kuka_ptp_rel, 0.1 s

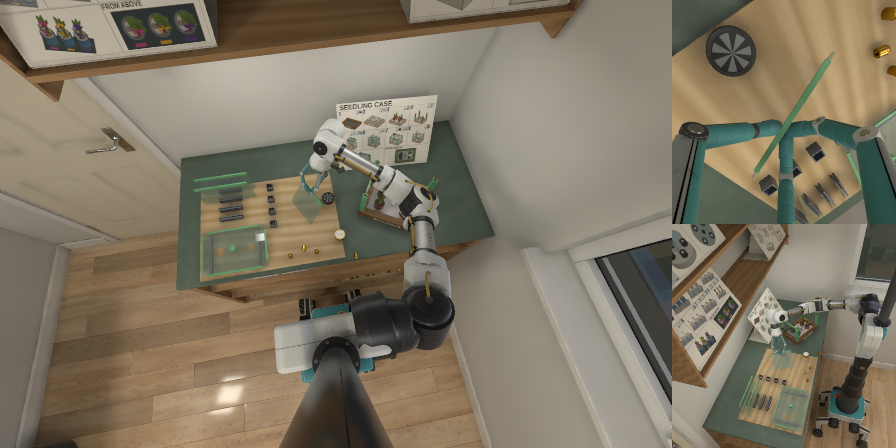R joints 62 24 -61 88 84 -93 -62, 576 5 113, -20 36 -91, -44 80 41, 2, tips 0 -8 196, 5 5 196, -4 5 195. Torso joints 446. Base. Camera 37 -16 1105, 35 -6 -93, -17 -99 0

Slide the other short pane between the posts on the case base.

PTP_REL {A1 0.75, A2 -0.66, A3 -1.22, A4 1.56, A5 -1.42, A6 -0.74, A7 2.40}
GRIP(1.9)
